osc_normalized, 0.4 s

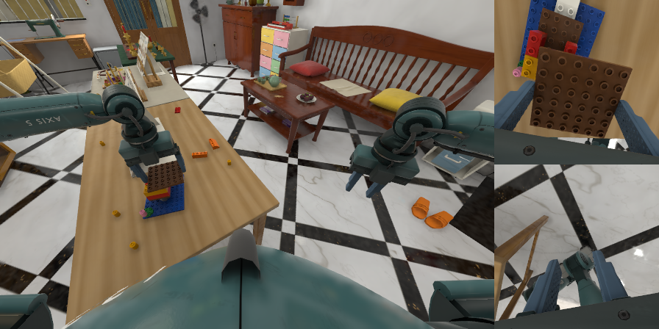R 358 -307 145, 0 0 -100, -45 -89 0, 39. L 430 230 145, 1 -2 -100, 34 -94 2, 95. Base. Head -1 46. Camera 110 -2 506, 69 -2 -72, -3 -100 0

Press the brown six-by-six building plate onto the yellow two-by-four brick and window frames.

[0.000, 0.000, 0.000, 0.000, 0.000, 0.000, 0.30, 0.027, 0.249, -0.154, 0.011, 0.001, -0.126, -0.54, 0.000, 0.000, 0.000, 0.000, 0.000]
